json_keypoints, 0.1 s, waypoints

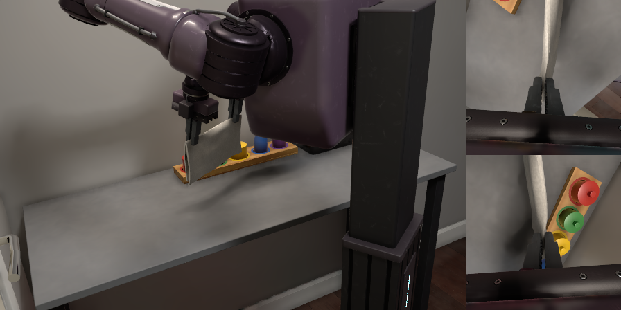R 392 -216 208, 22 -1 -98, 98 -2 22, 4. L 395 -31 210, 22 0 -98, -98 1 -22, 4. Base. Camera -333 797 646, 54 -74 -41, -82 -56 -7
{"right": {"points": [365.6, -215.0, 325.2, 380.3, -215.6, 205.5, 403.9, -216.0, 210.8]}, "left": {"points": [368.3, -30.6, 326.6, 382.7, -30.8, 206.8, 406.6, -31.0, 212.2]}, "base": [0.0, 0.0, 0.000]}

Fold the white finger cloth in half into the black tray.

{"right": {"points": [365.5, -215.0, 325.2, 380.2, -215.6, 205.4, 404.0, -216.0, 210.9]}, "left": {"points": [369.0, -28.8, 327.3, 383.4, -29.8, 207.5, 406.9, -30.2, 212.8]}, "base": [-1.3, -3.0, -0.005]}
